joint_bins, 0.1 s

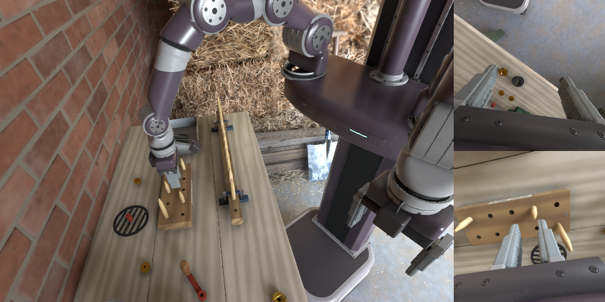R joints 6 52 20 76 -1 32 22, 516 -237 133, -1 0 -100, 46 89 -1, 27. L joints 12 -2 36 119 0 27 -12, 322 246 274, 0 0 -100, 0 100 0, 94. Torso joints 812. Base. Camera 624 291 684, -37 -65 -67, -83 56 -9

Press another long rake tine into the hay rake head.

123 142 123 113 128 134 133 73 128 128 128 128 128 128 128 255 128 128 128 128
